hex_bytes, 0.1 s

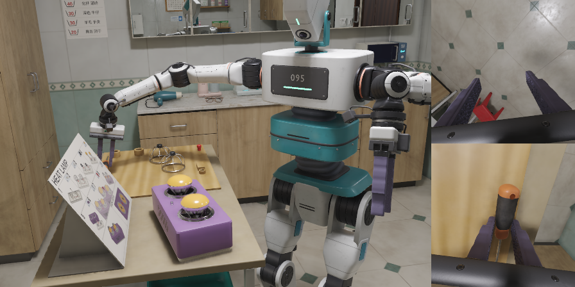R -473 561 1567, -21 97 11, -97 -19 -15, 31. L 333 403 778, -12 94 -33, 49 35 80, 85. Base. Camera 625, -1 30 95, 100 4 0

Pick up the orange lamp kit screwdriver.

7E882776A800800800FF880080080080080080056D800800800
